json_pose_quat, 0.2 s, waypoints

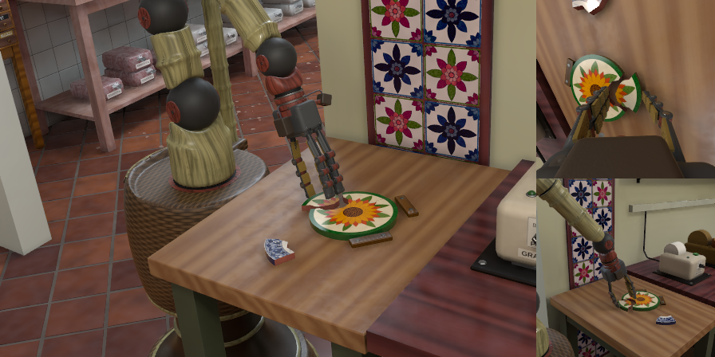R 434 -106 39, 34 -10 -93, -89 28 -36, 68. Camera 1159 -1256 740, -54 72 -44, 83 55 -11
{"arm": {"position": [0.434, -0.106, 0.039], "rotation": [0.109, -0.584, 0.791, -0.147], "gripper": 0.068}}

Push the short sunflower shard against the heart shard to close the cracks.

{"arm": {"position": [0.444, -0.107, 0.038], "rotation": [0.111, -0.587, 0.789, -0.146]}}
